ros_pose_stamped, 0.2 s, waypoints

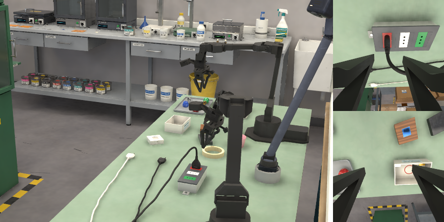R 396 -470 200, 0 -2 -100, 5 100 -2, 66. L 235 101 151, 33 2 -94, 7 100 5, 40. Camera -146 1775 860, 29 -90 -32, -95 -31 2
right_pose: {position: {x: 0.3959, y: -0.4701, z: 0.1999}, orientation: {x: 0.023, y: 1.000, z: -0.008, w: 0.003}}
right_gripper: {position: 0.0660}
left_pose: {position: {x: 0.2350, y: 0.1011, z: 0.1513}, orientation: {x: 0.037, y: 0.985, z: 0.017, w: 0.166}}
left_gripper: {position: 0.0401}

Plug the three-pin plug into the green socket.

right_pose: {position: {x: 0.3961, y: -0.4700, z: 0.2002}, orientation: {x: 0.023, y: 1.000, z: -0.009, w: 0.003}}
left_pose: {position: {x: 0.2430, y: 0.1006, z: 0.1299}, orientation: {x: 0.026, y: 0.982, z: 0.011, w: 0.189}}
left_gripper: {position: 0.0363}
